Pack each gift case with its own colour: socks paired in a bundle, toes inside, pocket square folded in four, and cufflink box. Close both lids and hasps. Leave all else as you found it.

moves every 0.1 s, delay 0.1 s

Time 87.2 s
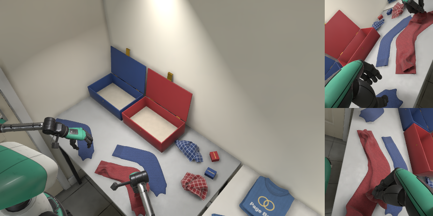C547 R467782382507597478471523593000t514547624i522550625m501551626r487547622l473549609e496734290 L394771437500600500405500470040t515480624i521425626m504425625r488425622l472423609e287715414

R494494508497500499500
R494495508497500499500
R494496508496500499500
R493497508496500498500
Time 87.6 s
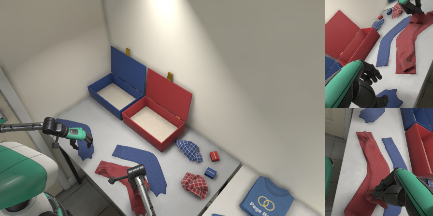C547 R464780385508596474471527592000t514547624i522550625m501551626r487547622l473549609e496734296 L394772437500600500405500470040t515480624i521425626m504425625r488425622l472423609e287715414

R494498509496500498500
R494500510496500498500
R495502512496500499500
R495503513496500499500
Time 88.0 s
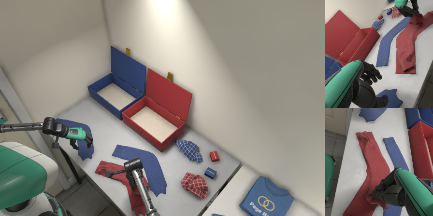C547 R462780389510594468472533590000t514547624i522550626m501551626r487547622l473549609e495735304 L393772437500600500405500470040t515480624i521425626m504425625r488425622l472423609e287715414

R496504513495500498500
R496505513495500498500
R496505513496500498500
R497506512496500498500
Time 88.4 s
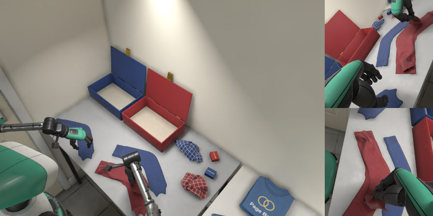C547 R460781394512592462473540588000t514547624i522550626m501551626r487547622l473549609e493735313 L394772437500600500405500470040t515480624i521425626m504425625r488425622l472423609e287715414

R497506511496500498500
R497506510496500499500
R497507509497500499500
R498508508497500499500
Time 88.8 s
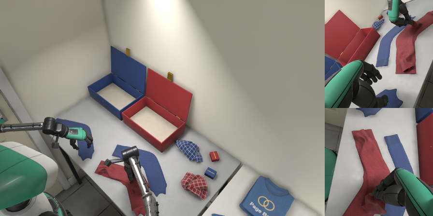C547 R459784398513589456474545585000t514547624i522550626m501551626r487547622l473549609e490736320 L394772437500600500405500470040t515480624i521425626m504425625r488425622l472423609e287715414

R498508507497500499500
R498507506497500499500
R498507505498499499500
R499508505498499499500
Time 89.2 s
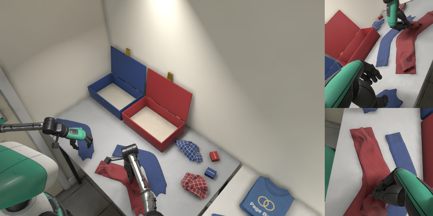C547 R459787401514587453474550583000t514547624i522550626m501551626r487547622l473549609e488736325 L394772437500600500405500470040t515480624i521425626m504425625r488425622l472423609e287715414

R499508504498500499500
R499508504
R498507503499500499500
R499506502
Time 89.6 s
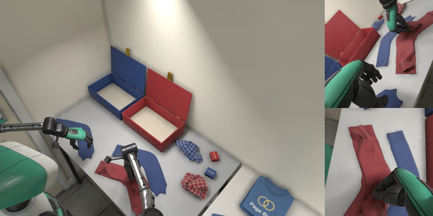C547 R458790403515586451475552582000t514547624i522550626m501551626r487547622l473549609e486737328 L394772437500600500405500470040t515480624i521425626m504425625r488425622l472423609e287715414

R499504501499500500500
R500502501
hold
R500500500
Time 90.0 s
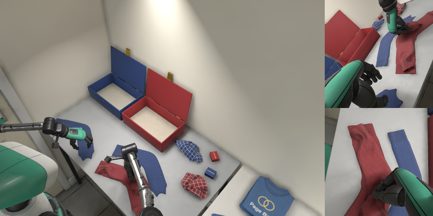C547 R458792403516585449475553581000t514547624i522550626m501551626r487547622l473549609e485738329 L394772437500600500405500470040t515480624i521425626m504425625r488425622l472423609e287715414

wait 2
R499501500
R499501501
R498502502
R497502502
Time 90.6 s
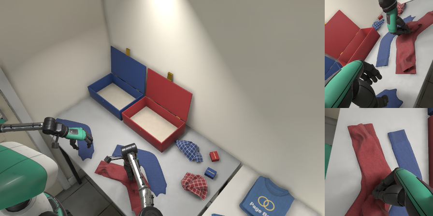C547 R458792404516585450475553581000t514547624i522550626m501551626r487547622l473549609e484738329 L394772437500600500405500470040t515480624i521425626m504425625r488425622l472423609e287715414

R497503502e500498504
R498502502
hold
hold
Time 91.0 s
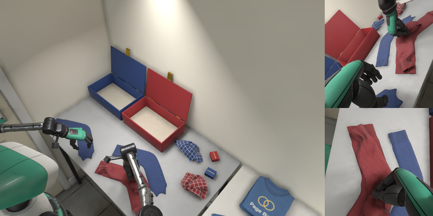C547 R457794404516585449475553581000t514547624i522550626m501551626r487547622l473549609e484738331 L393772437500600500405500470040t515480624i521425626m504425625r488425622l472423609e287716414

hold
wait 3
Rt505527487i497485493m503492496r500503500l499502501
Rt502503498i499500499m503505499r499511501l497511501
Rt501480501i500517501m502517500r499520501l499522501
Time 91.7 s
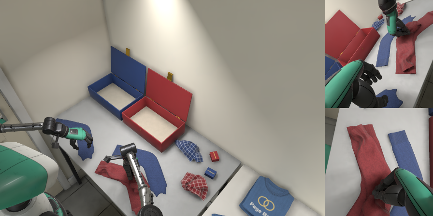C547 R457793405516585450475553581000t514547624i522551626m502551626r487549622l472551610e484737331 L394772437500600500405500470040t515480624i521425626m504425625r488425622l472423609e287716414

Rt501475500i500519500m501519499r500519500l501522500
R500500500i499517500m501515500l502514499
Rt500488499i499509499r501508499
Rm500503500
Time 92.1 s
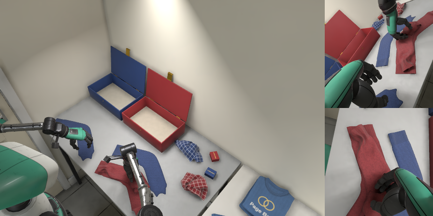C547 R457793405516585450475553581031t515524624i522570626m504571625r487569622l472574610e484737331 L394772437500600500405500470040t515480624i521425626m504425625r488425622l472423609e287716414

Rt500498500
hold
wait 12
R500496500
R500491501
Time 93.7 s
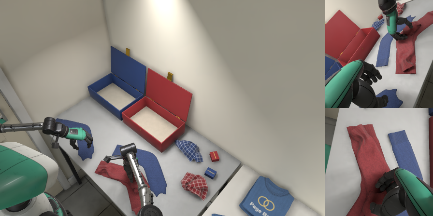C547 R457793405516585450475553581036t515521624i521572625m504573625r488573622l472574609e484737331 L394772437500600500405500470040t515480624i521425626m504425625r488425622l472423609e287716414

R501486502501500500500
R501485503
R501483502501500500500
R500482502502500501500
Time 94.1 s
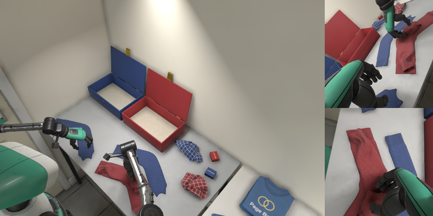C547 R457788405516585450475552582036t515521624i521572625m504573625r488573622l472574609e485736331 L394772437500600500405500470040t515480624i521425626m504425625r488425622l472423609e287716414

R500482501
R501483500502500501500
R501486500503500501500
R500489499503500501500
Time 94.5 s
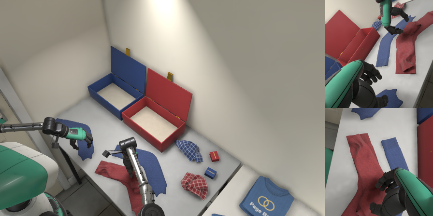C547 R457781406515587453474549583036t515521624i521572625m504573625r488573622l472574609e486734331 L393772437500600500405500470040t515480624i521425626m504425625r488425622l472423609e287716414

R500493497504500501500
R502496494504500501500
R504498489504500502500
R505498485505500502500
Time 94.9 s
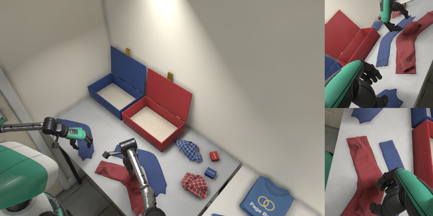C547 R458779405514590458473544586036t515521624i521572625m504573625r488573622l472574609e488733327 L393772437500600500405500470040t515480624i521425626m504425625r488425622l472423609e287716414

R507498480506500502500
R509497477506500502500
R510498473506500503500
R511498472507500503500
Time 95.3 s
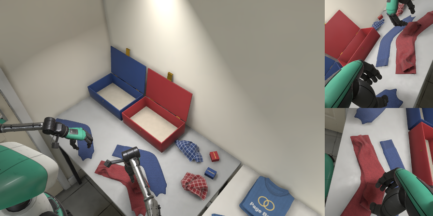C547 R461778397511593466472536589036t515521624i521572625m504573625r488573622l472574609e492735316 L394772437501600500405501470040t515480624i521425626m504425625r488425622l472423609e287716414

R511499470507500503500
R511499470507500502500e507494455
R510499471506500502500
R509499473506500503500
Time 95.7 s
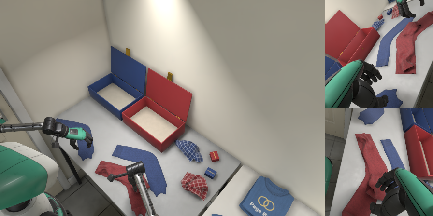C547 R465778385508597476471526592036t515521624i521572625m504573625r488573622l472574609e496734299 L394771437501600500405501470040t515480624i521425626m504425625r488425622l472423609e287716414

R509499475506500503500
R508500478506500502500
R507502480506501502500
R506505482506500503500
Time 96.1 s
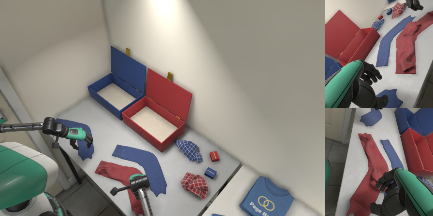C547 R468778376506599485470516594036t515521624i521572625m504573625r488573622l472574609e496731282 L394772437500600500405500470040t515480624i521425626m504425625r488425622l472423609e287715414

R506506483505500502500
R506508484505500502500
R504509485505500502500
R504509486505500502500
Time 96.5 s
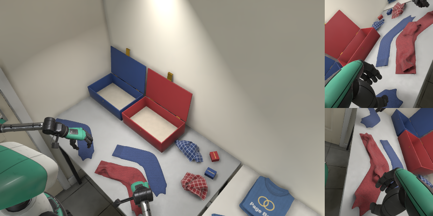C547 R470780370503600492470508595036t515521624i521572625m504573625r488573622l472574609e493728270 L394772437500600500405501470040t515480624i521425626m504425625r488425622l472423609e287715414

R504508488504500501500
R504508490503501501500
R503507491503500501500
R502506492503500501500
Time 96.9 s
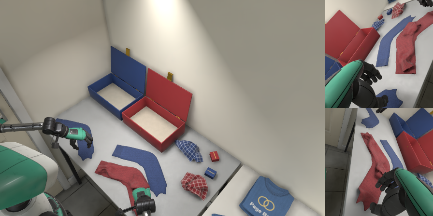C547 R472784365501600498471503596036t515521624i521572625m504573625r488573622l472574609e491724262 L393772437500600500405501470040t515480624i521425626m504425625r488425622l472423609e287715414

R501503496502500501500
hold
hold
hold
hold
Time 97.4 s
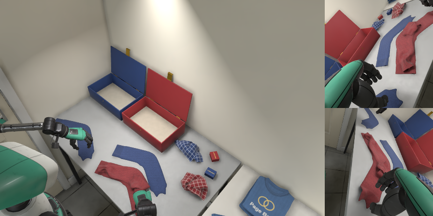C547 R472785364500600500470500596036t515521624i521572625m504573625r488573622l472574609e490722259 L394772437500600500405500470040t515480624i521425626m504425625r488425622l472423609e287715414

R500503500
R499507501
R499511501
R499512502
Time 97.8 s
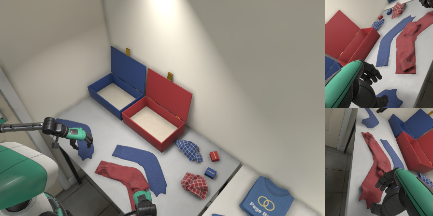C547 R472787364500600500470500596036t515521624i521572625m504573625r488573622l472574609e490723259 L393771437500600500405500470040t515480624i521425626m504425625r488425622l472423609e287715414

R500514502
R499515502
R499515502
R499514502
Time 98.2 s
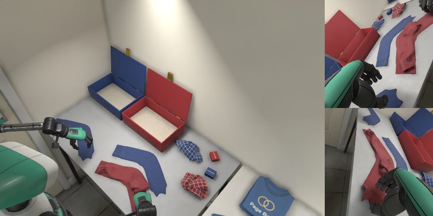C547 R471793365500600500470500596036t515521624i521572625m504573625r488573622l472574609e490726261 L394772437500600500405500470040t515480624i521425626m504425625r488425622l472423609e287715414

R500512502
R499509501500499500500
hold
R500501500
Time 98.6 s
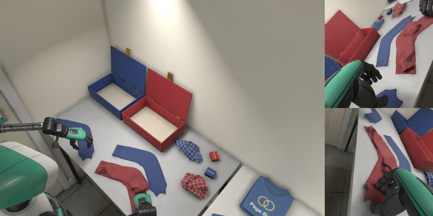C547 R471797365500600500470500595036t515521624i521572625m504573625r488573622l472574609e490728262 L394772437500600500405500470040t515480624i521425626m504425625r488425622l472423609e287715414

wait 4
R500501500
R500502500
hold
R500502500
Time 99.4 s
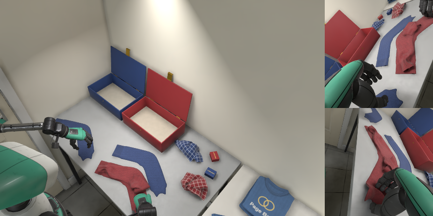C547 R471798366500600500470500595036t515521624i521572625m504573625r488573622l472574609e490728263 L393772437500600500405500470040t515480624i521425626m504425625r488425622l472423609e287715414

R499502500
R499503500
hold
R500502499
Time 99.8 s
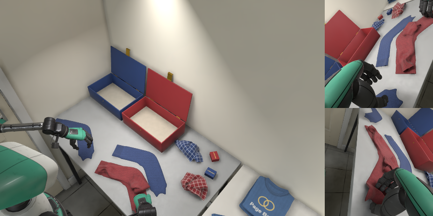C547 R471798366500600500470500595036t515521624i521572625m504572625r488573622l472574609e490729263 L393771437500600500405501470040t515480624i521425626m504425625r488425622l472423609e287715414

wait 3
R500503499
Rm500501501
R500502499
Ri500502501
hold
hold
Rt500505500i500495500m500495500r500495500l500495500
R500502501i500494500
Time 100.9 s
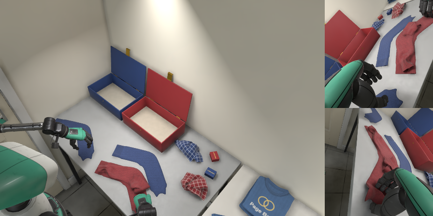C547 R471798366500600501470499595035t515521624i521572626m504572625r488573622l472574609e490729263 L393771437500600500405501470040t515480624i521425626m504425625r488425622l472423609e287715414

R499502501t500505500i500494500m500495500r500495500l500495500
R499502501t500504500i500494500m500495500r500495500l500495500
Rt500504500i500494500m500495500r500495500l500495500
R500502501t500504500i500493500m500495500r500495500l500494500
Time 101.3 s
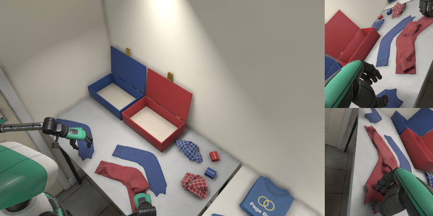C547 R471798367500600501470499595022t515528624i521565626m504565625r488566622l472567609e490729263 L393772437500600500405501470040t515480624i521425626m504425625r488425622l472423609e287715414

R500503501t500504500i500493499m500495500r500495500l500494500
R500503501t500504500i500493499m500495500r500495500l501494500
R500502500t500504500i500494500m500495500r500495500l501494500
R500502500t500504500i500495500m500495500r500495500l500494500
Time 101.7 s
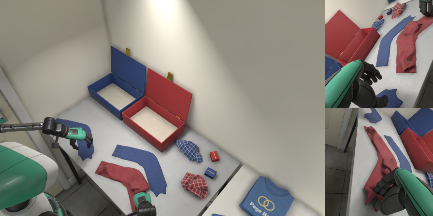C547 R471798367500600500470500595010t515532624i521557625m504559625r488559622l472559610e490730264 L393772437500600500405501470040t515480624i521425626m504425625r488425622l472423609e287715414

R500502500t500504500i500495500m500495500r500495500l500494500
Rt500505500i500494499m500495500r500495500l500494500
Rt500505500i500494499m500495500r500495500l500494500
Rt500506500i500495499m500495500r500495500
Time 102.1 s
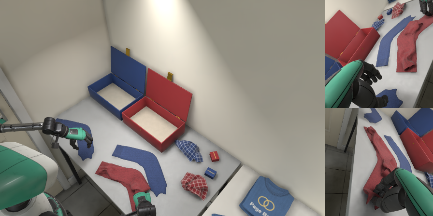C547 R471798368500600500470500595001t515536625i521552626m504553625r488553622l472552610e490730264 L393772437500600500405501470040t515480624i521425626m504425625r488425622l472423609e287715414

Rt500507500m500495500r500495500
R500503499t500510497i499495498m500498499
Rt502523491i498488495m501494497
Rt504534484i497481491m501490495
Rt504537482i498479490m501489495
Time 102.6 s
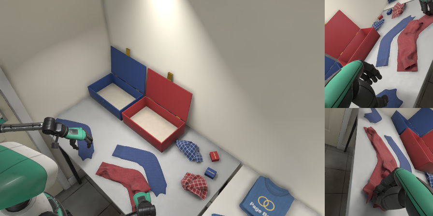C547 R471798368500600500470500595000t515538625i521551626m504551626r488547622l472549610e490730264 L393771437501600500405501470040t515480624i521425626m504425625r488425622l472423609e287715414

Rt504536482
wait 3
R500500500
R500497501499501500500
R500493502498501499500
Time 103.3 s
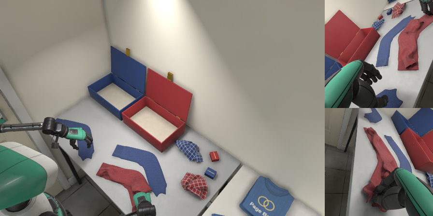C547 R471798367500600500470500595000t515539625i521550626m503548625r488547622l472549610e491730264 L393771437500600500405501470040t515480624i521425626m504425625r488425622l472423609e287715414

R499490503497500499500
R498488504497500499500
R498488505497500499500
R499487506497500499500
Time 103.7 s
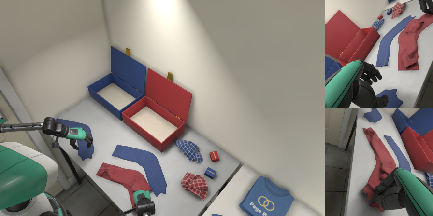C547 R470795368501600496470504595000t514540625i521550626m503548625r488547622l472549610e491730266 L394771437500600500405500470040t515480624i521425626m504425625r488425622l472423609e287715414

R498487507496500499500
R498489508495500499500
R498490509495500498500
R497490508495500498500
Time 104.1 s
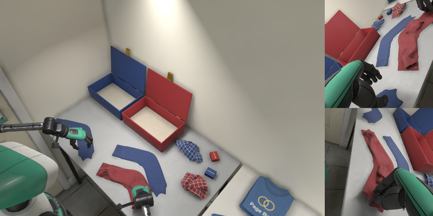C547 R470790371502600491470509595000t514540625i521550626m503548625r488547622l472549610e493732271 L394771437500600500405500470040t515480624i521425626m504425625r488425622l472423609e287715414

R497491508495500498500
R497493507496500499500
R498495506497500499500
hold
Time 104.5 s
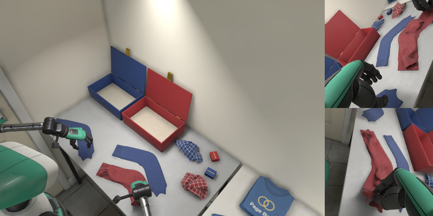C547 R469786374505599485471516594000t514540625i521550626m503548625r488547622l472549610e494734277 L393771437500600500405500470040t515480624i521425626m504425625r488425622l472423609e287715414

hold
hold
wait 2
R499498502499500500500
R499495503498500499500
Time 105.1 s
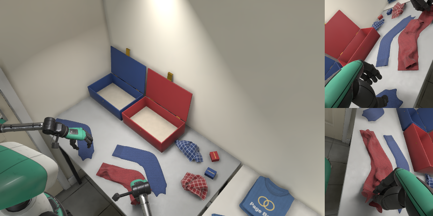C547 R468786375505598483471517594000t514540625i521551626m503548625r488547622l472549610e494734279 L394772437500600500405500470040t515480624i521425626m504425625r488425622l472423609e287715414

R499493505497500499500
R499493506496500499500
R498493507496499499500
R498493507496499498500
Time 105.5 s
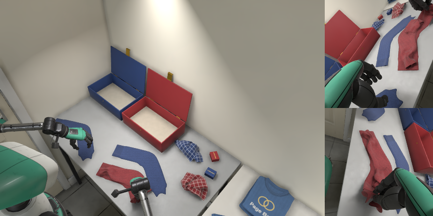C547 R468784376506598480471521593000t514540625i521551626m503548625r488547622l472549610e495734283 L393771437500600500405500470040t515480624i521425626m504425625r488425622l472423609e287715414

R498492508496500498500
R498493509495500498500
R498494510494500498500
R497496511494500498500
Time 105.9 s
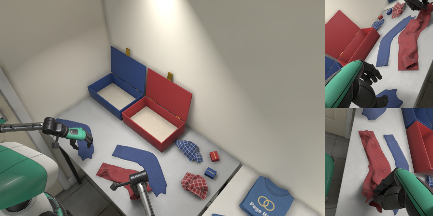C547 R467781379508596474471527592000t515540625i521551626m503548625r488547622l472549610e495735290 L394771437500600500405500470040t515480624i521425626m504425625r488425622l472423609e287715414

R496497511494500498500
R496499512494500498500
R496501512494500498500
R496503513494500497500
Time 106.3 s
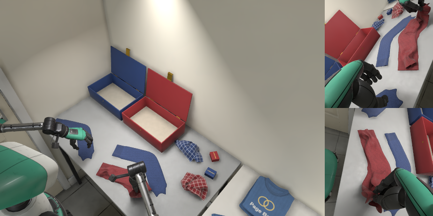C547 R466780384510593465472536589000t515540625i521551626m503548625r488547622l472549610e495735300 L394772437500600500405500470040t515480624i521425626m504425625r488425622l472423609e287715414

R496504514494500497500
R496505513494500498500
R496505513494500498500
R496505512494500498500
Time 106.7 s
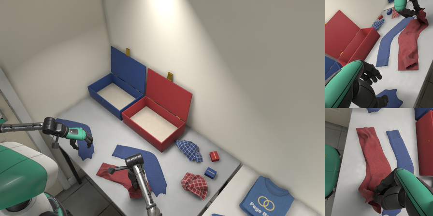C547 R465781389513589457473545585000t515540625i521551626m503548625r488547622l472549610e493736310 L393772437500600500405500470040t515480624i521425626m504425625r488425622l472423609e287715414

R496506511495500498500
R496507509496500498500
R497508508496500498500
R497508508496500498500
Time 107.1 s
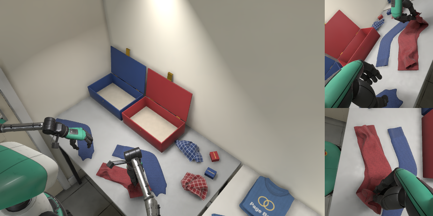C547 R463784393515586451474552582000t515540625i521551626m503548625r488547622l472549610e491736319 L394772437500600500405500470040t515480624i521425626m504425625r488425622l472423609e287715414

R498508507497500499500
R498508506497500499500
R498509505497500499500
R498508505
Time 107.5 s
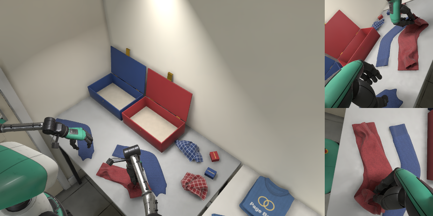C547 R462787396517583446475556579000t515541625i521551626m503548625r488547622l472549610e488737324 L394772437500600500405500470040t515480624i521425626m504425625r488425622l472423609e287715414

R499507504499499499500
R499505502499499499500
R500503501499500500500
hold
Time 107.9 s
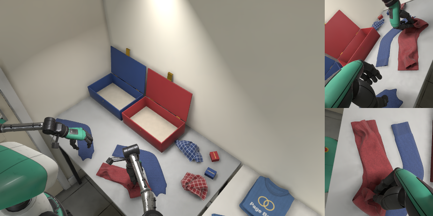C547 R462790397518581444475559577000t515541625i521551626m503548625r488547622l472549610e486738327 L394772437500600500405500470040t515480624i521425626m504425625r488425622l472423609e287715414

hold
hold
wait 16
R499500501t504529486i498482492m502494496r500502500l500502500
R499501503t502511494i500501499m501506499r500507500l498511501
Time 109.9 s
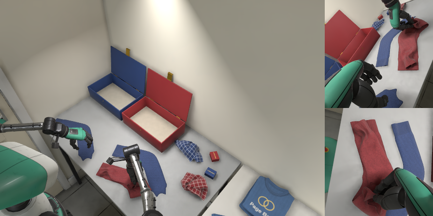C547 R462790397517581444476559577000t515541625i521551626m503549625r488547622l472549610e486738327 L394772437500600500405500470040t515480624i521425626m504425625r488425622l472423609e287715414

R499501504t501488499i500513500m500516500r499524502l499523501
R499501504t500479500i499515499m500521501r500519501l501522500
R499501503t500476501i499519499m500516500r501511499
R499501503t500488501i500511500m500509500r501507498l501506498
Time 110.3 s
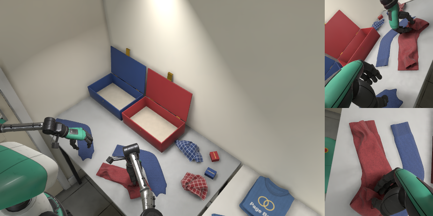C547 R461791399517581444476559577023t515527624i521564625m504567626r487567623l472571610e485738328 L393772437500600500405500470040t515480624i521425626m504425625r488425622l472423609e287715414

R499501503t500497500r500505499
R498500503t500501500m500501500
R499500502
hold
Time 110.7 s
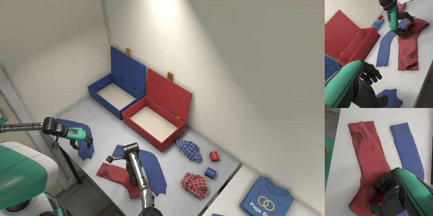C547 R461791400517581444475559577037t515521624i521573626m504572625r488573622l472575609e485738329 L394772437500600500405500470040t515480624i521425626m504425625r488425622l472423609e287715414

hold
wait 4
R499494501501500500500t500494500i500506500m500506500r500506500l501505500
R499487503502500500500t500491500i500509500m500510500r500510500l501509500
R499480504503500501500e504490501
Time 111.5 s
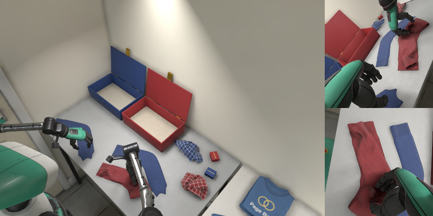C547 R461791400517581444476559577039t515520624i521574626m504574625r488574622l472576609e485738329 L394772437500600500405500470040t515480624i521425626m504425625r488425622l472423609e287715414

R499477504503500501500l500504500
R499477503505500501500
R499480502506500502500
R500487500507500503500
